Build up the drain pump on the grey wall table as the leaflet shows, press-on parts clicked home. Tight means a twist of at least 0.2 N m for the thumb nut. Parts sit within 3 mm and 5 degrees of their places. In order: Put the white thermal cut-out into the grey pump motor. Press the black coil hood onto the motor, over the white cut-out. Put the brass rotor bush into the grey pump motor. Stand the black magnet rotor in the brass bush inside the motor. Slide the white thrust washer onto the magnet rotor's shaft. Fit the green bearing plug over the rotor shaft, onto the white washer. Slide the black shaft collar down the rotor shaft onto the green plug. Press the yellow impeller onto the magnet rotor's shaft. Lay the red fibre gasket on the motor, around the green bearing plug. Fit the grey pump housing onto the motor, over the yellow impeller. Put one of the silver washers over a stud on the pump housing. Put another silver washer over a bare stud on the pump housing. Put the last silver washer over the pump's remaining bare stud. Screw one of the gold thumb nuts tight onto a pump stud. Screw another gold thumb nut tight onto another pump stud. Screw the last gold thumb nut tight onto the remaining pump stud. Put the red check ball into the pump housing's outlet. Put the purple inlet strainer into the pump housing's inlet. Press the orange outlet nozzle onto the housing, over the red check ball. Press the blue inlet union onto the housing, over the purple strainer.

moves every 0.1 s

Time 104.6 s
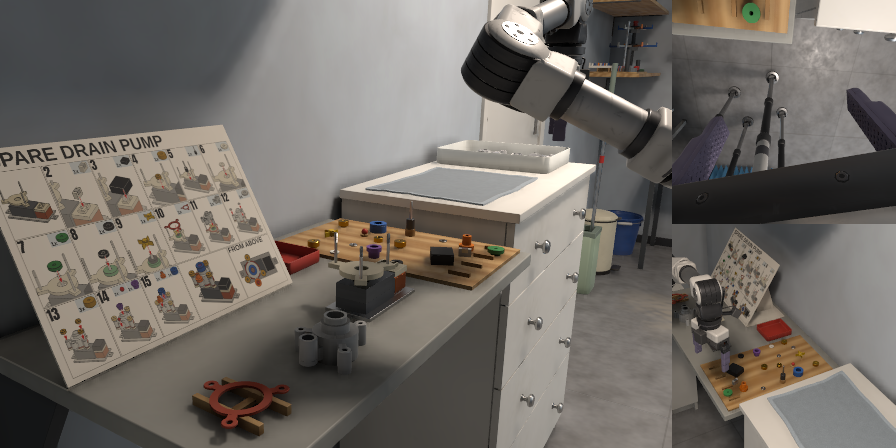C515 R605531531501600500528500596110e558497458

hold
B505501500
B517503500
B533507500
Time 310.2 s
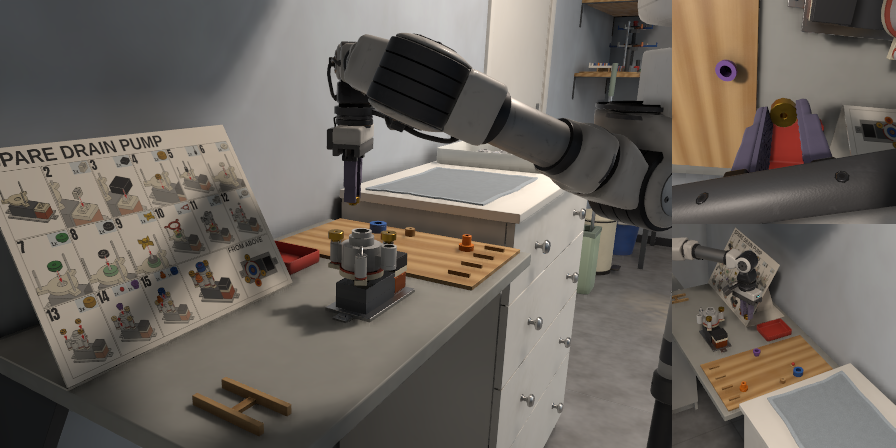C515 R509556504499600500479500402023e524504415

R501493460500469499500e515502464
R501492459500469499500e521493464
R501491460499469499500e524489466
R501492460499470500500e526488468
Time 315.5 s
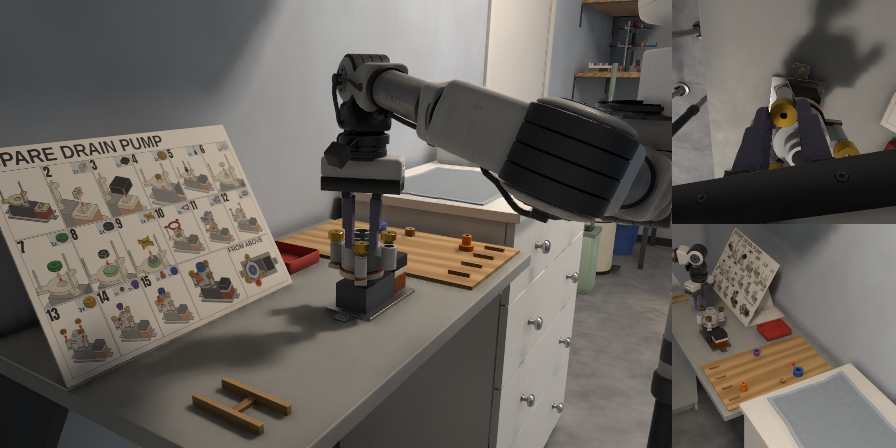C515 R510562454500600500406500534023e549518374

R500502500499563500500e499503500
R500502500499563500500e500500500
R500502500500562500500e499504500
R500502500499562499500e500498500
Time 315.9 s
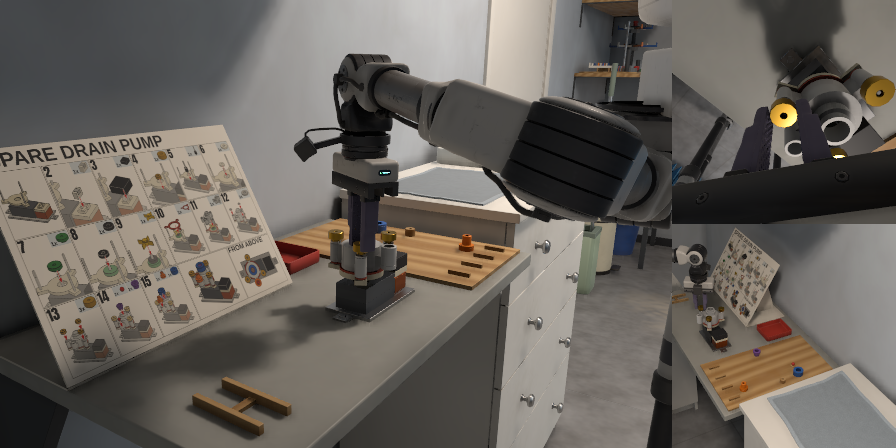C515 R510562454499600500467500595023e549518374

R500502500499563500500e499503500
R500502500499563500500
R499502500500562500500
R499502500500558500510
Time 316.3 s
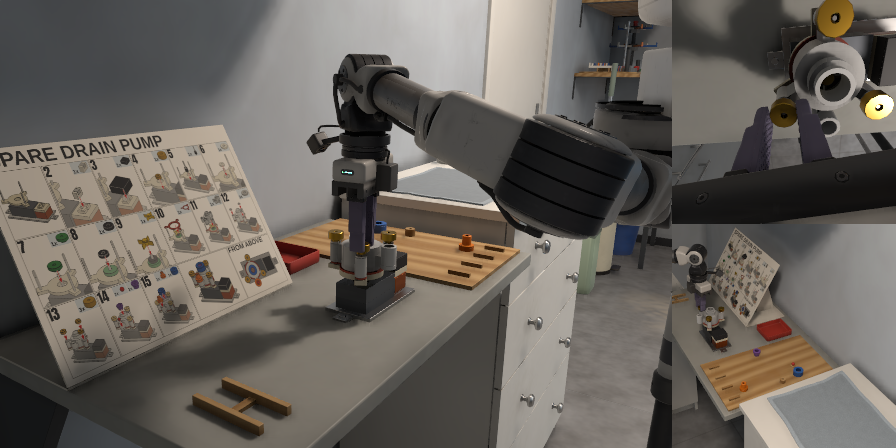C515 R510562454500600500553500585023e548523374

R499502500500538500505
hold
hold
hold
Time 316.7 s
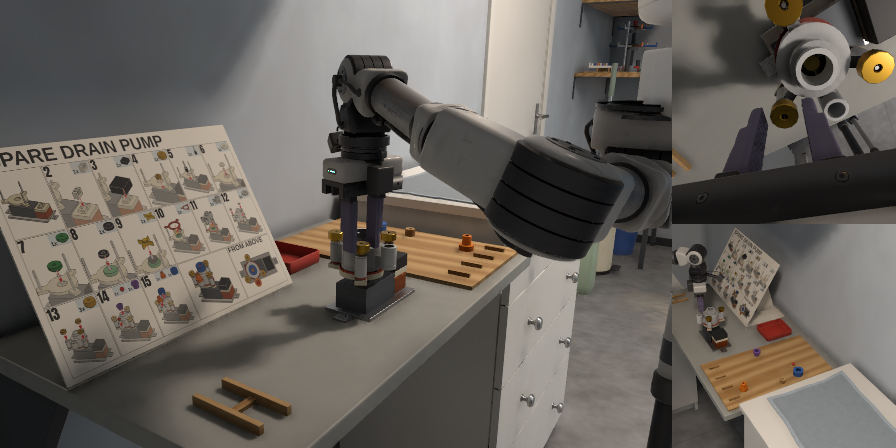C515 R510563454500600500578500563032e547526374

hold
R501499500500496500500
R501496500500476500500e503486501
R500492500500453500500e506476500
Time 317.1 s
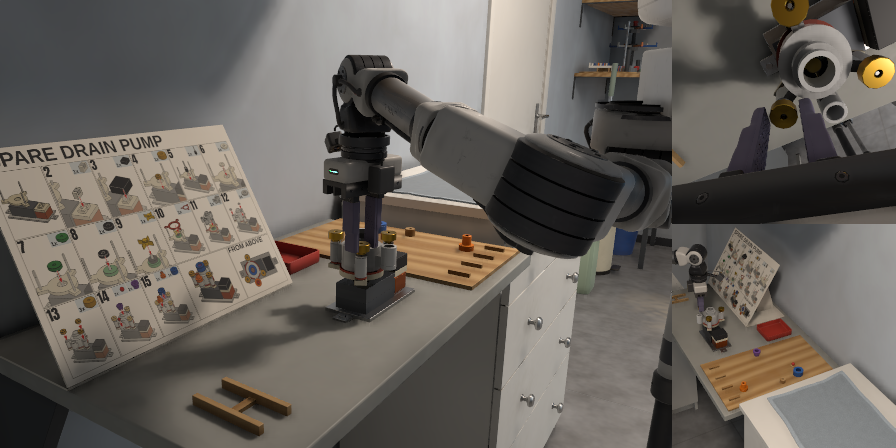C515 R510562454500600500569500573028e547524374

R500493500500440500500e508473500
R500497500500438500500
R500500500500438500500
R500500500501438500500
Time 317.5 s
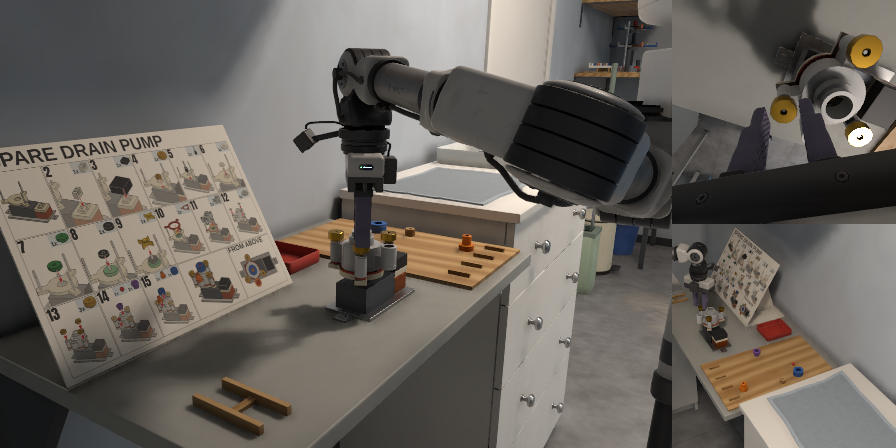C515 R510560454500600499488501599028e550514374

R500500500501438500500
R500500500501438500500
R500500500500438500500e504489502
R500500500500438500500e501496501
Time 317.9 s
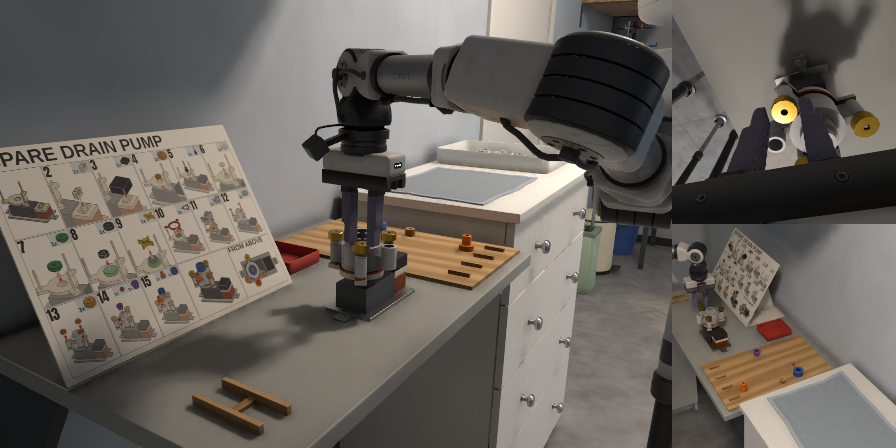C515 R510560454500600499415501553028e554506375

R499500501500438501500e500500499
R499499500500438501500e499501500
R500500500500438500500e500500500
R500500500501438500500e499503500
